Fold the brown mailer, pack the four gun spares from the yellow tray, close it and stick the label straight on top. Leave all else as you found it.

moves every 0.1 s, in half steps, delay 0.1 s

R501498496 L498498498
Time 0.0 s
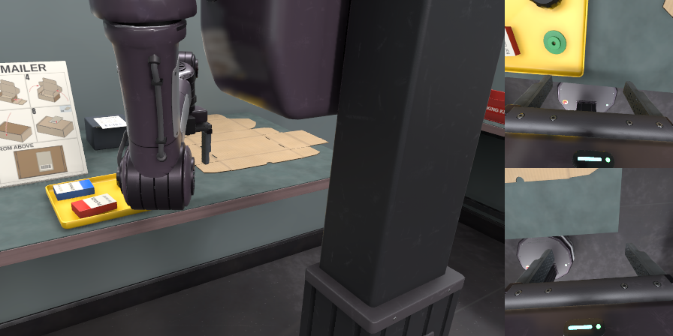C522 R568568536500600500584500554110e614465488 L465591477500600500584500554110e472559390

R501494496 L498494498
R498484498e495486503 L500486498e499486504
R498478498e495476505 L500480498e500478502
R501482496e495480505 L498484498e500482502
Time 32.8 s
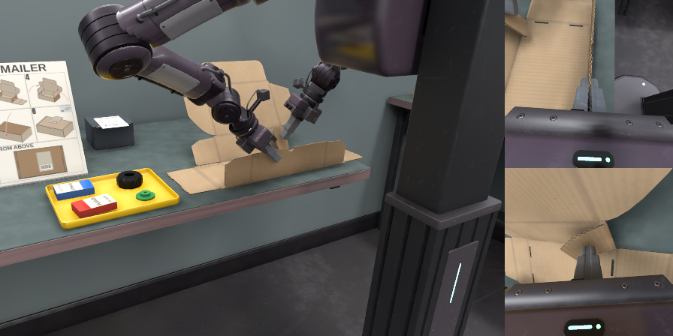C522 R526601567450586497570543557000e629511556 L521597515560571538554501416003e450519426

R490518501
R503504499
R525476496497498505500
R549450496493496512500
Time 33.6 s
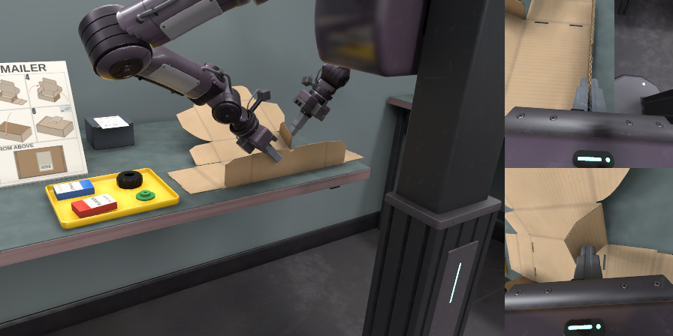C522 R535596570444583492566550556000e640508554 L521597515560571538553501415003e450519426

R580486483e564470475
R587480456e571462468
R587482440499500497500e570460460
R586488437
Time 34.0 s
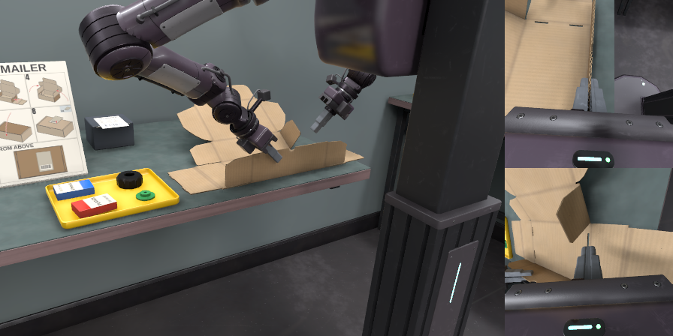C522 R555592565440580489563555556000e659499545 L521597516560571538553501415003e450519426

R585498436498500496500
R581508434496500495500
R561516429496500495500
R539526428496500495500
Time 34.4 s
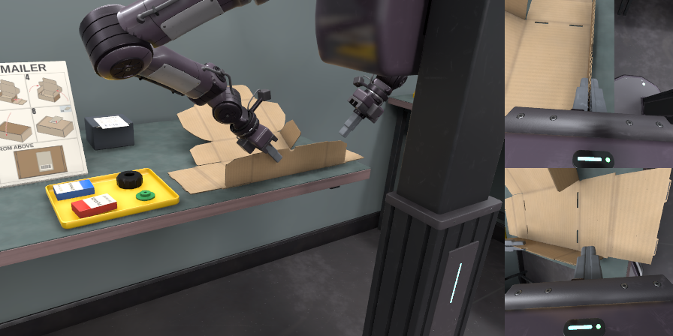C522 R572592553443581488564554555000e668492537 L522597515560571538553501415003e450519426

R497536442
R459538467
R442522507499500497500
R439502543
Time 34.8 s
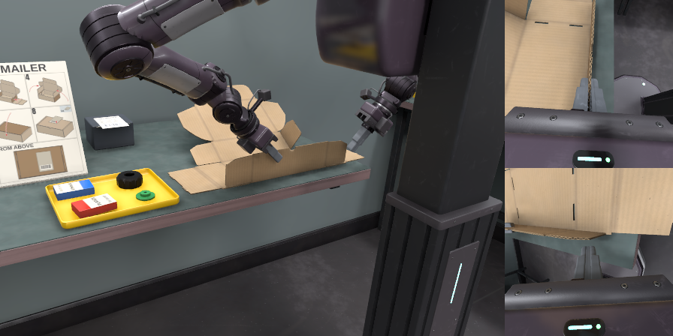C522 R572599541444582486565553554000e668495537 L522597515560571538553501415003e450519426

R433492546497502493500e444532543
R423490531494502490500e431530550
R420490501495502485500
R421490472497502482500
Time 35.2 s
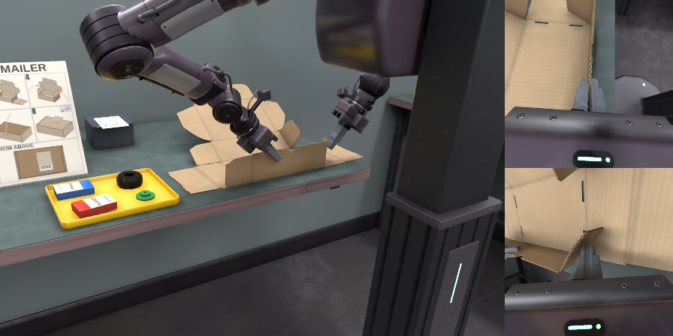C522 R557599549449584484568551552000e656502546 L522597516559571539554501416003e450519426

R440494448497502482500
R460494439497502482500
R482496440497500486500
R495498453497500493500
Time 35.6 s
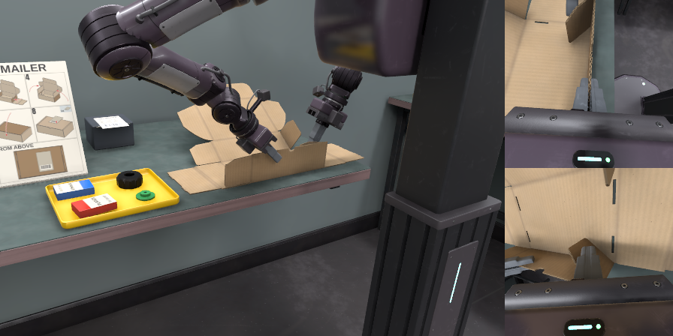C522 R544598541461590482576543549000e642509552 L521598515560571538553501415003e450519426

R503500472499500497500
hold
hold
hold
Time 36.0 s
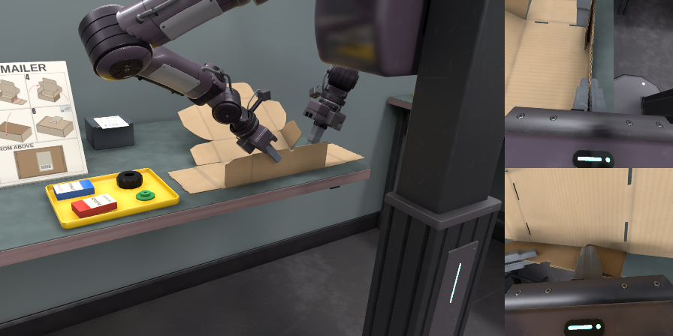C522 R543598534464591482577540549000e639510553 L521597515560571538553501415003e450519426

hold
hold
R503500499
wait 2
R503500499
hold
R503500502
R509498528501500505500
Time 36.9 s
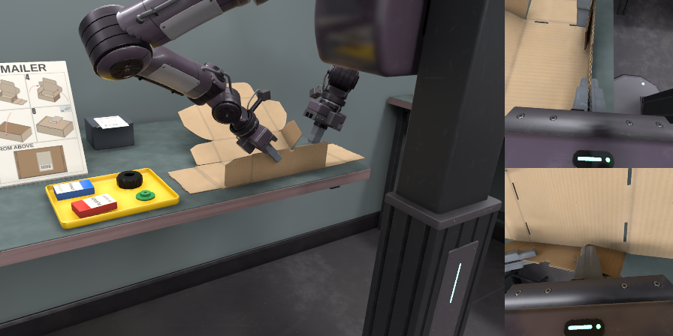C522 R544598534463591482577541549000e639510553 L521597515560571538553500415003e450519426

R515498558502498513500
R531500565504498516500e544474489
R549502559506500517500
R559502538515500518500
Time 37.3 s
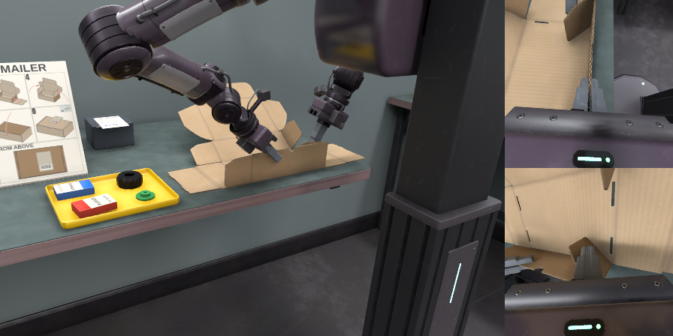C522 R547599544457589483573546550000e646507551 L521598515560571538553500415003e450519426

R566502511525502517500
R560502489536506514500
R548502478546508513500
R541502471548508513500
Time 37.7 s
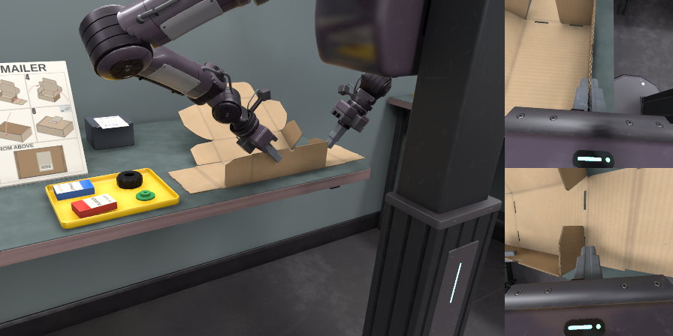C522 R560599549446584499569545557000e662500542 L522597515560571538553501415003e450519426

R540502468547510512500
R539506470547510512500
R539510474548510510500e505550473
R530528485542510508500e492574474
